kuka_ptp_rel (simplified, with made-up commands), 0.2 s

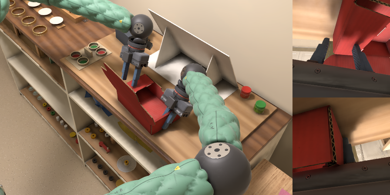R joints 99 12 -115 79 -47 92 51, 733 68 31, -58 -9 -81, 13 -99 1, 9. L joints 107 53 -115 103 -57 83 53, 702 274 96, -38 -23 -90, 20 -97 16, 52. Torso joints 612. Base. Camera 306 -531 939, 35 60 -72, 87 -50 1

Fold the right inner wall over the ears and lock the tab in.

R: GRIP(4.3)
L: PTP_REL {A1 -0.92, A2 -1.19, A3 -0.17, A4 -1.51, A5 1.57, A6 1.70, A7 -0.52}
L: GRIP(42.8)
SET_base({forward 0.2, left -0.2, turn_left -0.05})
